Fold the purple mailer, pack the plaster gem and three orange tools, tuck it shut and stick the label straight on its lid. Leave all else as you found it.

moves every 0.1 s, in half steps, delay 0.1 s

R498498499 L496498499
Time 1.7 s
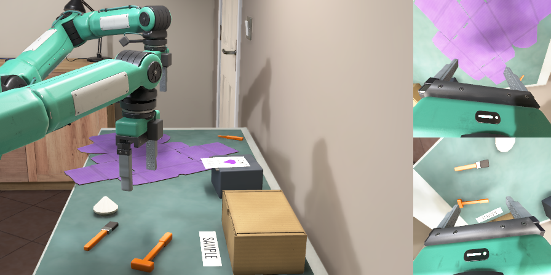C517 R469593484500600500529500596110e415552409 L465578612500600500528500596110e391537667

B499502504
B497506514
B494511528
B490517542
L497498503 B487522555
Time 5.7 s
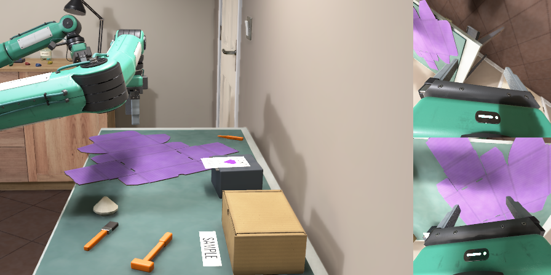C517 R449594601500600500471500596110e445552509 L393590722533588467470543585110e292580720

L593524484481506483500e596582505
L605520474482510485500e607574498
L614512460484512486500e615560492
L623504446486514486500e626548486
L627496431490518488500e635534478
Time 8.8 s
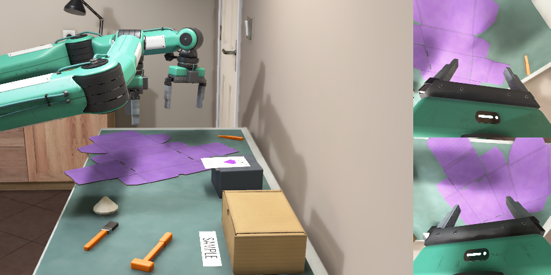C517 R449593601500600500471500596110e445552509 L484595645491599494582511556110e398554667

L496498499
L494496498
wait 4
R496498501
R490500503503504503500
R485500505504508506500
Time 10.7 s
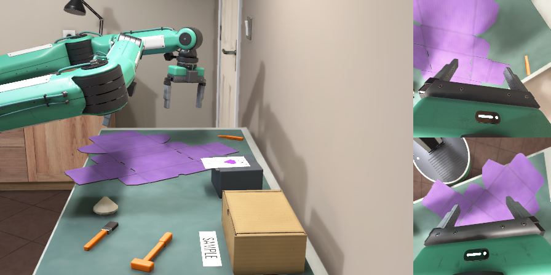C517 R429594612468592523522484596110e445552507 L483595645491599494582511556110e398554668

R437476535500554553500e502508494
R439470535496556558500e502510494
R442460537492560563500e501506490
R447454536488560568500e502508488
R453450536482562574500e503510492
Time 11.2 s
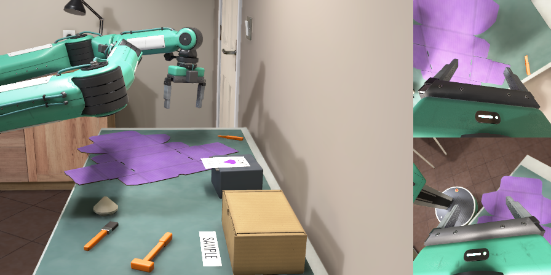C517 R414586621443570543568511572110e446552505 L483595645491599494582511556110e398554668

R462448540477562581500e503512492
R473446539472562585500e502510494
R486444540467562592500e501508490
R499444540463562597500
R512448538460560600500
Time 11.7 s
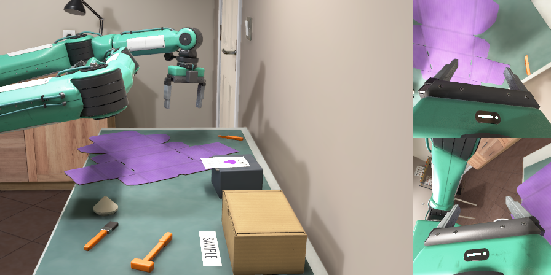C517 R407573632434534567561577521110e446553502 L483595645491599494582511556110e398554668

R524454538458558606500
R535460538459556609500
R546466538458556612500
R557474535459556615500
R563484531461556616500
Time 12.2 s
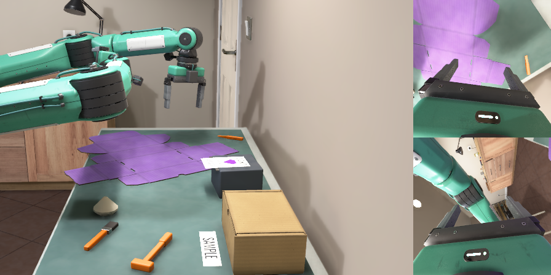C517 R416562642456508589467591476110e446553500 L483595645491599494582511556110e398554668

R567494526463554616500
R568502522465556617500
R567514515467558616500e497486509
R559524506469560612500e496482511
R553532495470560608500e495480513
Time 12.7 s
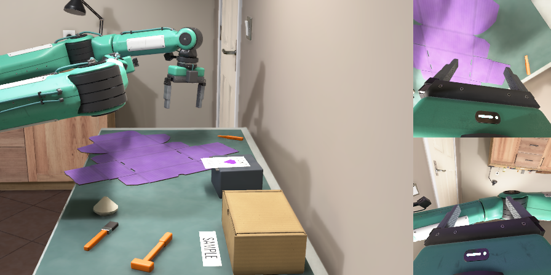C517 R434563648497513599400507496110e445550502 L483595645491599494582511556110e398554668

R541544485471562604500e495480515
R532552475473564599500e493478513
R519556464473564592500e493476514
R507556458474564586500e493476513
R495556449472564579500e493478514
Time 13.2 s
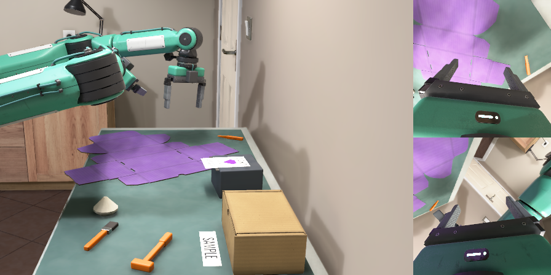C517 R443576642524547585444435551110e443544504 L483595645491599494582511556110e398554668

R484554443471564570500e493482514
R477548439471562562500e493484513
R470542436472560556500e494484511
R466536435472556549500e494484511
R462530435472552543500e496490511
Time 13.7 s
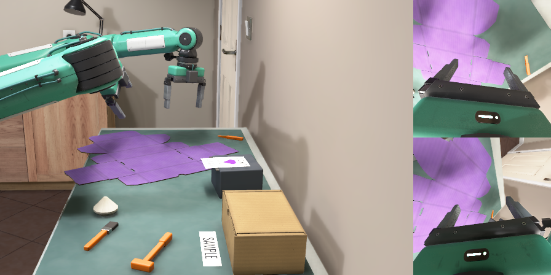C517 R438589627526580554522441577110e442539507 L483595645491599494582511556110e398554668

R463522438472548537500
R464516440472546530500
R465510443474540525500
R466506447476536521500
R470504453477530517500
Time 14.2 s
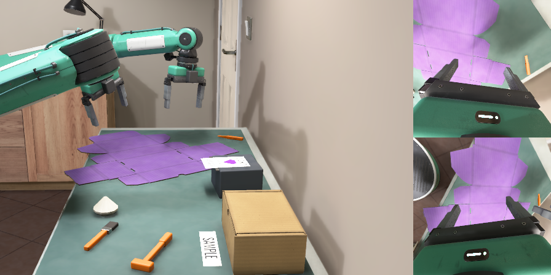C517 R429595612516596525566471569110e440535508 L483595645491599494582511556110e398554668

R476502462481526512500e499500508
R477500469484520509500
R482498474487516506500
R486496480492510506500
R491498488495506502500
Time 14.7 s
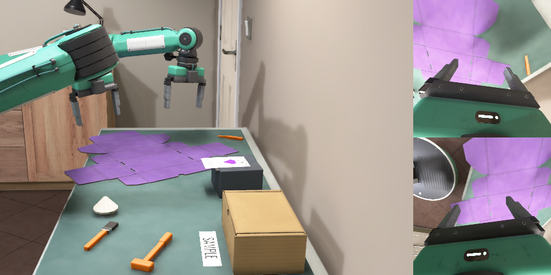C517 R423595603510599508581488557110e439534509 L483595645491599494582511556110e398554668

hold
hold
hold
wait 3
R496496499
hold
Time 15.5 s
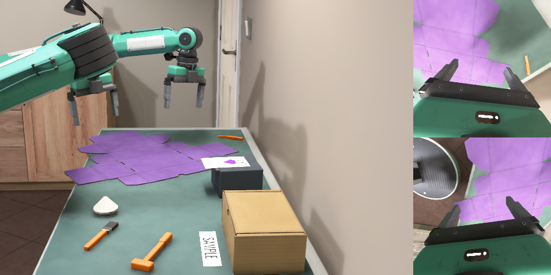C517 R423595603509599506582489556110e439534510 L483595645491599494582511556110e398554668

hold
hold
R498514499500500500473 L496514499501500498473
R496530501500500500460 L496530501503500499460
R494540500499500502460 L497540501502502501460
R494544500499500502470 L498542499500502500474
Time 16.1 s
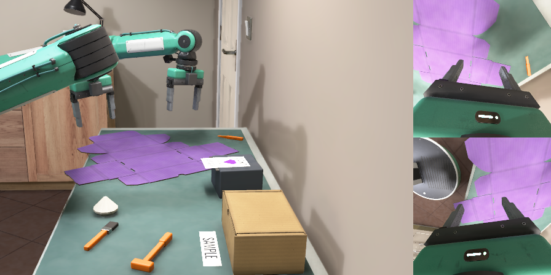C517 R422599603509599506582489556069e440536511 L483599645491599495582510556065e398556669

R496560499 L496558499
R496576501 L496576501
R498594499 L497594501e502546505
R498600499 L498600499e504546501
R499578497 L499578497
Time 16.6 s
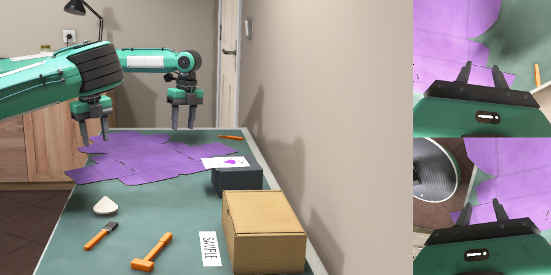C517 R422618603508600505582490556050e444547513 L483618645491599495583510556050e398566672

R496550499 L499548497
R496522499 L497520497
L496512499
hold
hold
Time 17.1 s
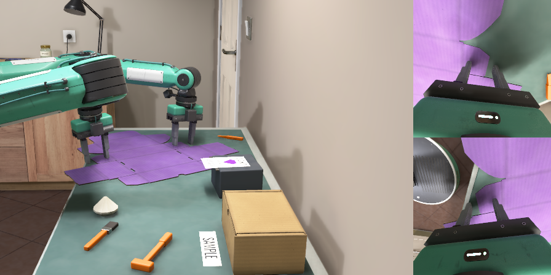C517 R422626603508600505582490556049e444550514 L483626645493600495583509556050e398569673

R507510505 L489508494
R515506512 L479506488
R519506513 L471506481
R519504513 L469506480499500504500
L476502485499500502500
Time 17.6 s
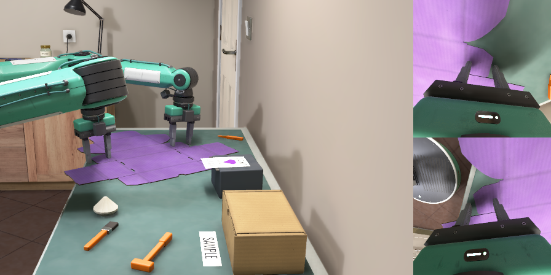C517 R423626604506600504582493557051e444551515 L480626643494600496582508556051e395569676

L486500491503500499500
L490496492506502494500
L488492492508502490500
L488488492508502488500
L487484489508500490500
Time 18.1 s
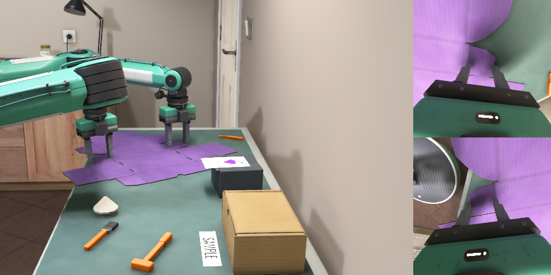C517 R424626605506600504582493557051e444551515 L479626643502600501583497556051e392567680

L486480486
L484476486496502505500
L478472484491502514500e505488491
L475468480486502521500
L468472476486502521500
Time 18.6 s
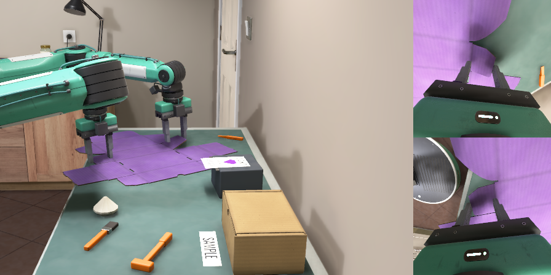C517 R424626605506600504582493557051e444551515 L477619642503600502582496557051e392563681

L464480475489502519500
L458492470490502517500
L453504466489500519500
L451522465489502519500
L451540465489502519500
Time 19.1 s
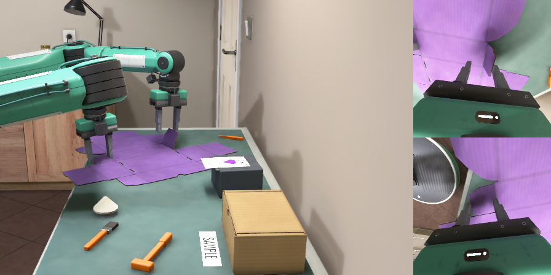C517 R424626605507600505582492556051e444551515 L469611636492600494582509556050e391562681

L458560470490502517500e501532504
L469578478493500514500
L486588491494500511500
L491552495
L492514497
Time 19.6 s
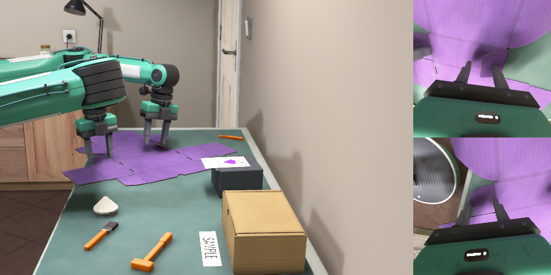C517 R424626605506600504582493556051e444551515 L462624630484598489581520555050e390569683

L494504498
L499480502501500503500
L509456510503500499500
L537458526505500491500
L554490538509500486500e516486480
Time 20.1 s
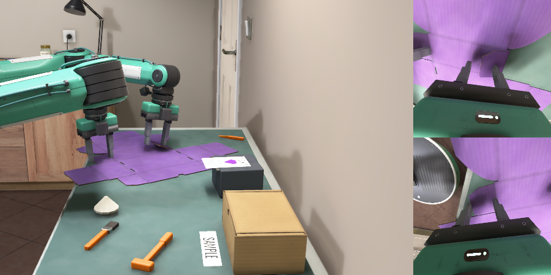C517 R424626605506600505582492556050e444551515 L463619632486599490581517555050e391566682

L541530527508500490500
L514548509
L498540499
hold
hold
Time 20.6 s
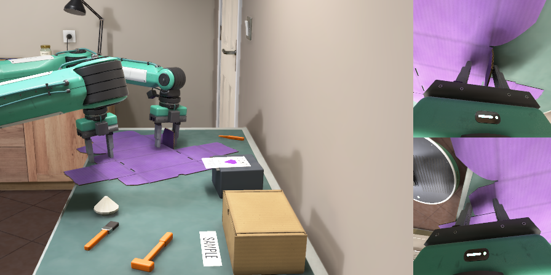C517 R424626605507600505582492556050e444551515 L470626636491599494582510556050e392569681

hold
hold
hold
L499500502
hold
L500500500
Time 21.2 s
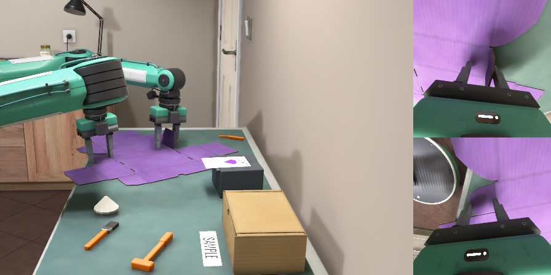C517 R424626605507600505582492556050e444551515 L470626637491599494582510556050e392569681

hold
hold
R511504506 L493504495
R517504510 L488508492
R516502510501500498500 L489508494
R511500506499500502500
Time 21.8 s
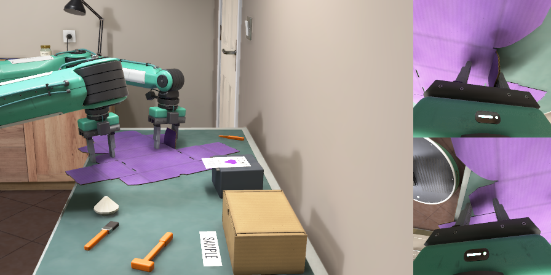C517 R426626606506600504582493556051e444552516 L469626636493600495582509556050e391569682

R509496505495502507500e499502508 L493508495499502502500
R509492505492502510500e498500512
R509486505492500512500
R511482506493500513500
R513478507
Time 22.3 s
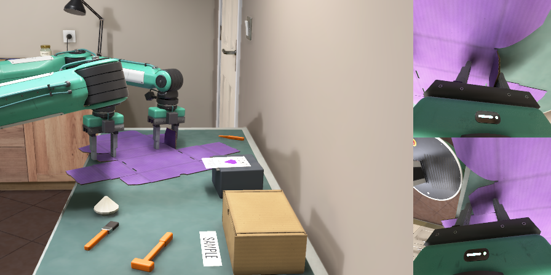C517 R426624606494600496582507556051e444553519 L469626636493600495583508556051e391569682

R514474507503502497500 L493506495
R519466511509500486500
R522464514513500481500
R529466519514500479500
R536474524513502481500
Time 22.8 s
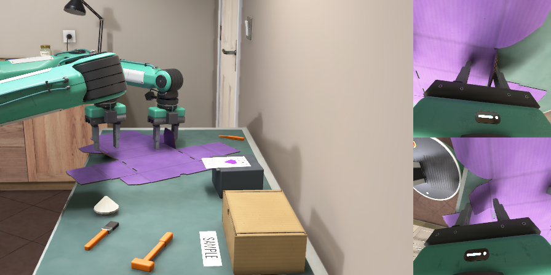C517 R429616608502600501582498556051e443548518 L469626636493600495583508556051e391569682

R543486528512500483500
R549500530512500483500
R552518533512500483500e499502510
R550536533510502484500e501514515
R543560528509502486500e505530517
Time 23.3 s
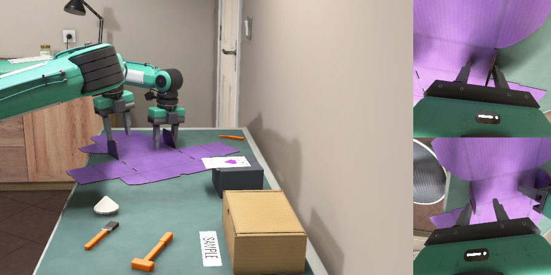C517 R440611615513599509582485556049e442545520 L469626636494600495583508556051e391569682

R529578519
R511588506502500494500
R507542505
R500516500
R497502497
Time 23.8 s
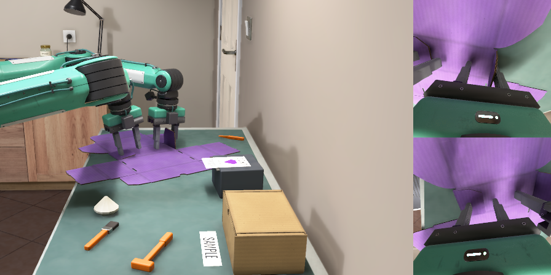C517 R444624618517598511581480555050e443551522 L469626636493600495583508556050e391569682

R492478493499500502500
R483452488 L495502496
R466442475e495464477 L500474500495500509500
R448450462e496462471 L507448505494500511496
R444446461499500502500e495464473 L512452508499500504500
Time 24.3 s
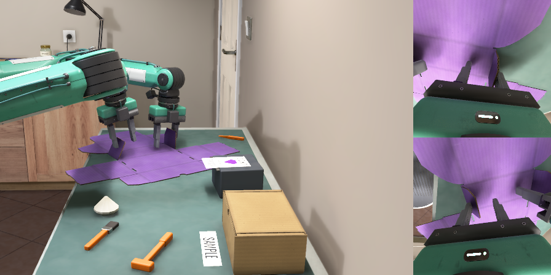C517 R438614614516598511581481555050e442545518 L470621637489599493582513556046e392567681

R451438465495500507500e493468478 L512484508505500493494
R459430473492500512500e492468482 L511516510510500484500
R468428478492500512500 L509530512513500481500
R479450486495500509500 L504522508509500486500
L501508503505500493500
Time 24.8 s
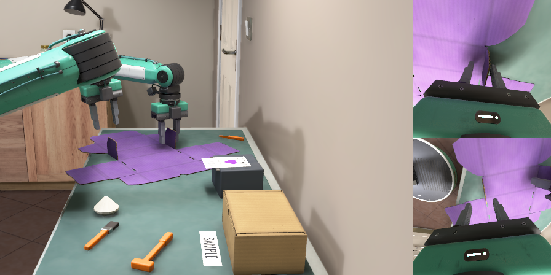C517 R428599607509599506582489556050e440537513 L473623639500600500583500556040e391566682

R497498497 L501500498
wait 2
R498498499
hold
L496498499
hold
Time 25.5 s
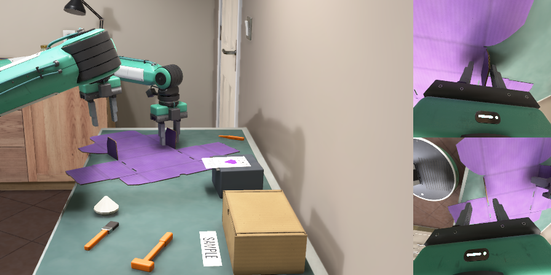C517 R428599607508599506582490556050e440537513 L473624639501600501583499556040e390566683

hold
hold
R505500468500486500500 L502498501500500500460
R512500436500472500500 L504498501
R517498417500464500500 L503498499
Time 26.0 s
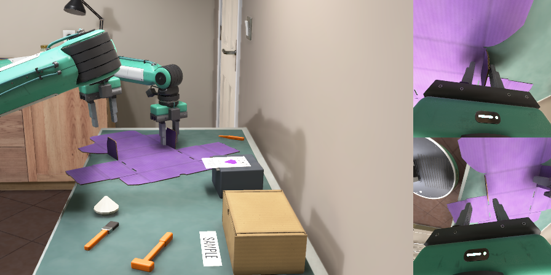C517 R429599601508599507577490564050e441538507 L473624640501600500583499556012e391566683

R514498418500464500500
R511498421500464500500e502518416 L498494499500508500500
R513498422500464500500e499520415 L501492498500516500500
R513498422500464500500e494520415 L504492495500526500500
R514500420499466502500e492524416 L505496491500536500500
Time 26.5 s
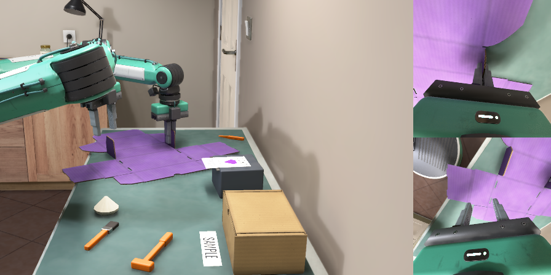C517 R433599581506599509552489585050e441543484 L474623639500600500588500547002e391566682

R513500422499466502500e487522417 L506496489502540501500
R514500420500464500500 L505498487502538501500
R514500420500464500500 L504498482500538500500
R513498422500464500500 L506498479500538500500e513500481
R513498422498464499500 L504498476500538500500e516496478
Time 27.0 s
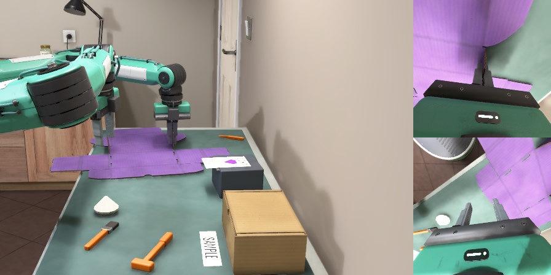C517 R437599560502599511523489597050e436549462 L476623635500600500599500513002e393566679

R513498422498466499500 L504498472500538500500
R513500422500466500500 L504498470500540500500
R513500422500464500500 L503498467500540500500
R513498422500464500500 L502498465500538500500
R513496428500466500500 L501498462500538500500
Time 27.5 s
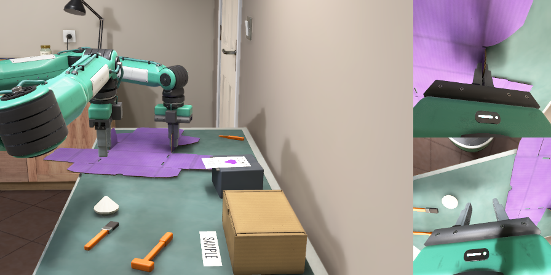C517 R441599540499599511491489599050e427556443 L477622627500600500598500478002e397567674

R506498453498478499500 L500498460500538500500
L500498460500538500500
L500500458500538500500e515498471
R499498504e501494503 L499500455500540500500
L499496451501540498500
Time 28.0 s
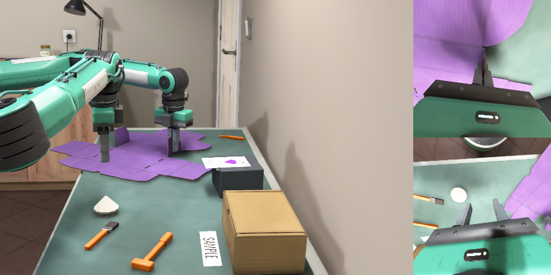C517 R442599534498599510481490598050e423557439 L478623616500600500584500446002e400566667

L499496451501538498500
L499498451500538500500
L499500451500540500500
L499498449500538500500
L500498447500538500500
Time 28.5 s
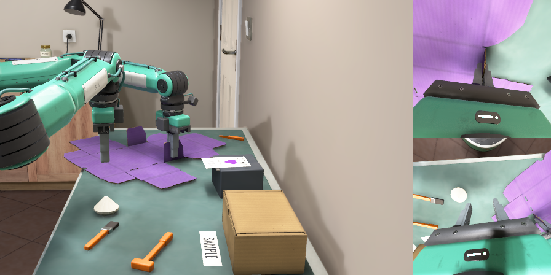C517 R442599534498599510482490598050e423557439 L478623602500600500560500420002e404567659

L502498446500538500500
L505498444500540500500e518498449
L509498446501540498500
L511498446501538498500
L512502455500530500500
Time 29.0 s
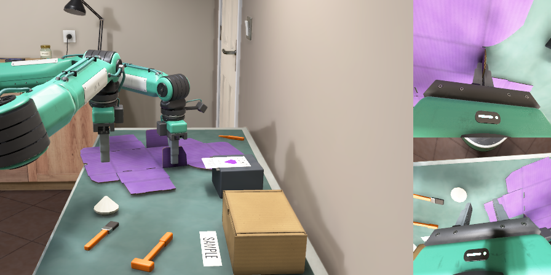C517 R442599534498599510482490598050e423557439 L480623588500600501528501404002e408567647

L510504465500522500500
L506502483498512499500
hold
hold
hold
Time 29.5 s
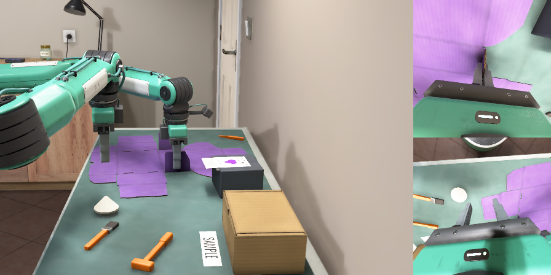C517 R442599534498599510482490598050e423556439 L482624583500600500518500402002e409568642

hold
hold
L497500503
R499498504 L496500505
hold
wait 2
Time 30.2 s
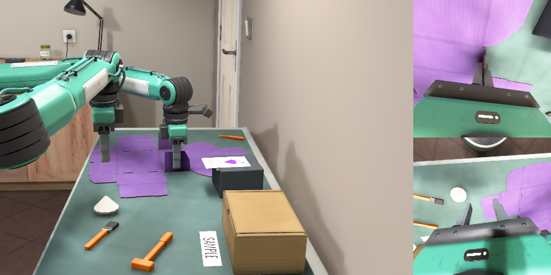C517 R442599534498599510482490598050e424556439 L482624584500600500518500402002e409568642

R488504538 L499500502503500499528
R479510575 L499494502
R474512597 L499462502
R475512593e546488580 L497426503e500458494
R475518587502502501500e541490581 L496404499
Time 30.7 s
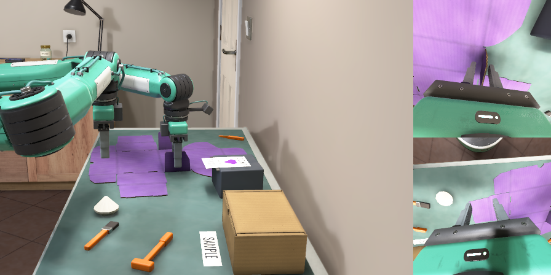C517 R438602551498600510482490598050e433554454 L482617584500600501518501402030e409564642

R478526575 L496408499500494500500
R484548550 L498442499498460499500
R492570527500500500500 L497478501498424499500
R496586511 L497498501500406500500e500498494
R497586503 L497500501500402500500
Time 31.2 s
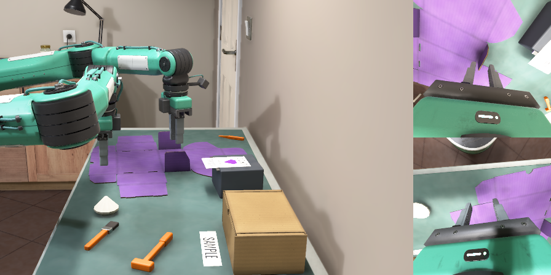C517 R435616563498599510483490598050e440559465 L482604584500600500558500419030e409558640

R496556501 L497498501499400497500
L496498501498400499500e499498497
R497498501 L497498503498400499500
L497498501500400500500
L497498501501402498500e500496494
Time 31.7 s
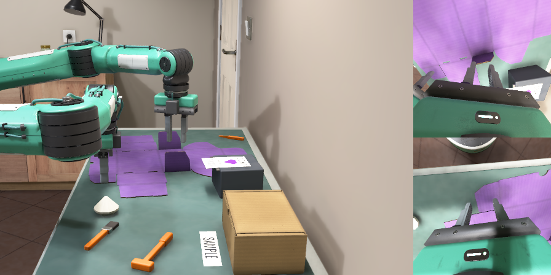C517 R435623563498599510483489598050e440563465 L482604584500600500600500495030e408557640

L497498501499402497500
L497498501499402497500
L492498506498404499506e499496502
L465498528497424501500e488490545
L436496556496446501500e473490594
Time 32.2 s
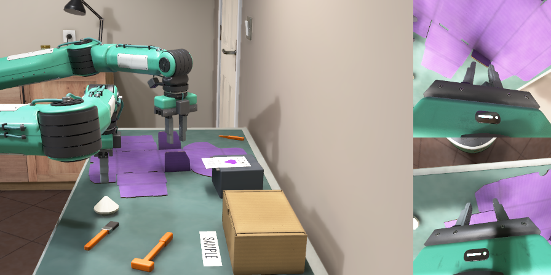C517 R435623562498599511483489598050e440563465 L480604585500600500572500570036e407554644

L416498574496458501500e460494617
L414498575495462502505e453496613
L415498572495462502500
L416496570495462502500
L416496570495462502500
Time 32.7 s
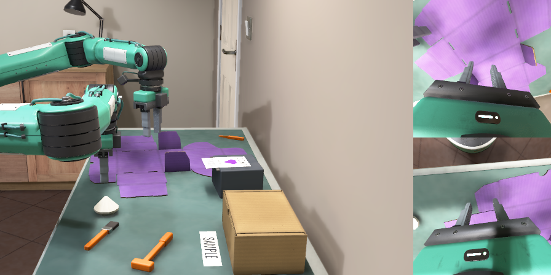C517 R435623563498599510483489598050e440563465 L459604604500600496543503590041e395553673

L415496572495462502506e434496589
L418498570495464502500
L418496570495464502500
L418498570497462503500
L418496570497462503503
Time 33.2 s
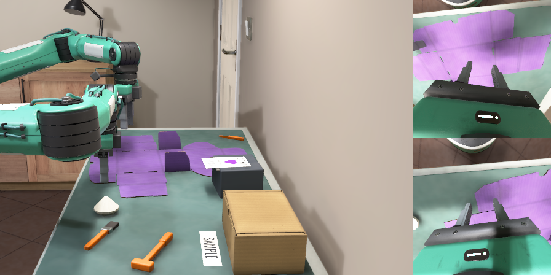C517 R435623563498599510483489598050e440563465 L438604622501600493510507599047e376553695

L418498570495464502500e413504566
L424504564496466501500
L442532549497474501500
L464562530499484502500
L483588513499492502500
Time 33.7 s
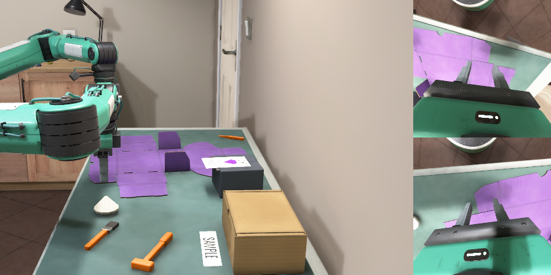C517 R435623563498599510483489598050e440563465 L422611636502599490484510598050e357557709

R500502500 L495596502e502540505
R498514499 L496578499
R498526499 L498550499
R496520499 L498522499
R498510499
